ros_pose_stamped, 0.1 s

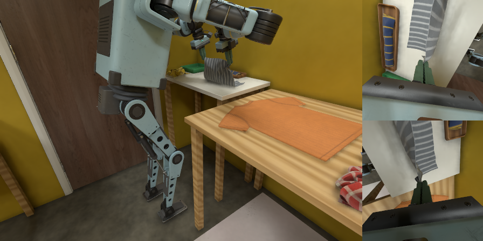R 433 -163 945, 30 0 -95, 95 -1 30, 2. L 434 59 946, 29 0 -96, -96 1 -29, 2. Base. Camera -351 -909 1127, 46 77 -44, 84 -54 -6
right_pose: {position: {x: 0.4332, y: -0.1631, z: 0.9451}, orientation: {x: 0.702, y: 0.696, z: 0.109, w: 0.108}}
right_gripper: {position: 0.0019}
left_pose: {position: {x: 0.4341, y: 0.0586, z: 0.9459}, orientation: {x: -0.694, y: 0.704, z: -0.105, w: 0.104}}
left_gripper: {position: 0.0017}
base: {forward: 0.0000, left: 0.0000, turn_left: 0.000}

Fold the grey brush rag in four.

right_pose: {position: {x: 0.4136, y: -0.1634, z: 0.9249}, orientation: {x: 0.703, y: 0.698, z: 0.097, w: 0.097}}
right_gripper: {position: 0.0029}
left_pose: {position: {x: 0.4150, y: 0.0589, z: 0.9270}, orientation: {x: -0.696, y: 0.706, z: -0.095, w: 0.095}}
left_gripper: {position: 0.0027}
base: {forward: 0.0001, left: 0.0001, turn_left: 0.000}
